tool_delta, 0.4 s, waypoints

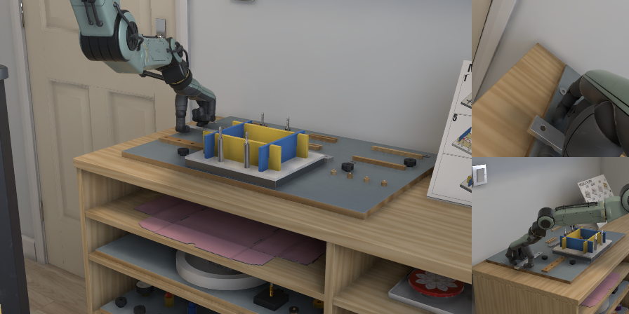R -116 483 1736, 0 100 0, 61 0 79, 20, tips 22 29 129, 23 84 130, 8 52 84, -13 48 76. Base. Camera 495, 0 31 95, 100 0 0

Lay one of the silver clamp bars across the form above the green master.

R478500477500500500495t500502500i500500501m500501505r500500504 B500500500
